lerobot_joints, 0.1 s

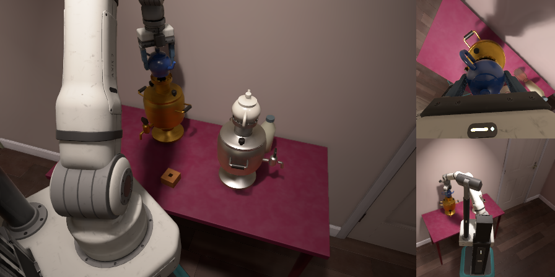R joints -44 31 91 0 58 -31, 472 397 330, -1 0 -100, 96 -27 0, 83. Torso joints 482. Base. Camera 8 -346 785, 50 53 -69, 73 -68 1
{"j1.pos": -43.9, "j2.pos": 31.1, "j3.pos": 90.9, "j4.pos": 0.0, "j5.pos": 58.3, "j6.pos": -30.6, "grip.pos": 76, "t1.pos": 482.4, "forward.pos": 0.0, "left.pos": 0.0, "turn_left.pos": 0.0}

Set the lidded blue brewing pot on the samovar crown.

{"j1.pos": -43.8, "j2.pos": 31.3, "j3.pos": 91.0, "j4.pos": 0.0, "j5.pos": 57.9, "j6.pos": -30.8, "grip.pos": 66, "t1.pos": 482.5, "forward.pos": -0.2, "left.pos": 0.0, "turn_left.pos": 0.0}
